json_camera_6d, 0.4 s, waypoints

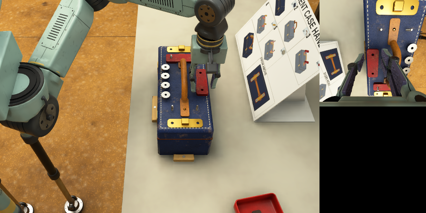R 121 -68 901, 1 62 79, -100 0 1, 43. Base. Camera 1639, -1 -62 -78
{"arm": {"position": [0.121, -0.068, 0.901], "rotation": [-0.008, 0.786, -0.618, -1.000, -0.001, 0.011], "gripper": 0.043}, "base": [0.000, 0.000, 0.000]}

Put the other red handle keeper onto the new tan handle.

{"arm": {"position": [0.122, -0.056, 0.917], "rotation": [-0.001, 0.785, -0.620, -1.000, 0.005, 0.008], "gripper": 0.043}, "base": [0.000, 0.000, 0.000]}
